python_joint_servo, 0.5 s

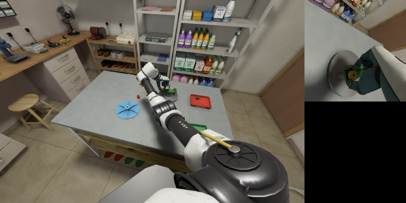R joints 54 14 43 -31 -92 61, 569 -475 921, -23 -5 -97, 20 -98 1, 16, tips 14 25 125, 16 67 126, 7 45 63, -10 41 57, -22 41 51. Torso joints 358. Base. Head -33 45. Camera 76 -49 1460, 57 -38 -73, -54 -84 2
arm.servo_j([0.940, 0.236, 0.755, -0.545, -1.609, 1.070])
arm.gripper.move(0.016)
arm.move_thumb(0.014, 0.025, 0.125)
arm.move_index(0.016, 0.067, 0.126)
arm.move_middle(0.007, 0.045, 0.063)
arm.move_ring(-0.010, 0.041, 0.057)
arm.move_little(-0.022, 0.041, 0.051)
torso.move(0.358)
base.move(0.000, 0.000, 0.000)
head.move(-0.576, 0.784)

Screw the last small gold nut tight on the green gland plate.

arm.servo_j([0.608, 0.390, 1.355, -0.060, -1.400, 0.238])
arm.gripper.move(0.017)
arm.move_thumb(0.014, 0.024, 0.125)
arm.move_index(0.015, 0.069, 0.126)
arm.move_middle(0.007, 0.043, 0.073)
arm.move_ring(-0.010, 0.040, 0.063)
arm.move_little(-0.021, 0.039, 0.058)
